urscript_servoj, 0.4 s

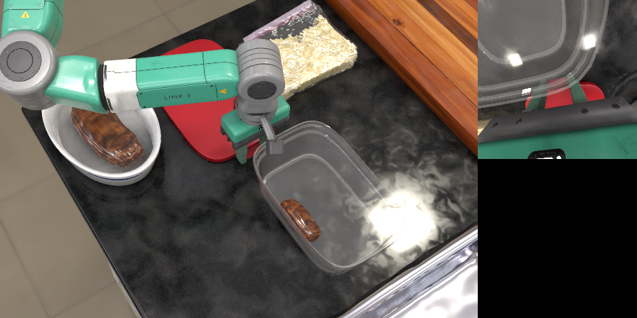R joints 41 69 -91 105 69 -94 -117, 463 99 926, 0 0 -100, 0 -100 0, 39. Torso joints 194. Camera 963 -282 1911, -43 30 -85, 54 84 2
servoj([0.7218, 1.2066, -1.5952, 1.8243, 1.2123, -1.6385, -2.0467])
rq_move(165)
set_torso([0.194])

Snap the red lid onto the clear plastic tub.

servoj([0.7149, 1.2721, -1.5273, 1.8628, 1.2936, -1.6943, -2.0072])
rq_move(188)
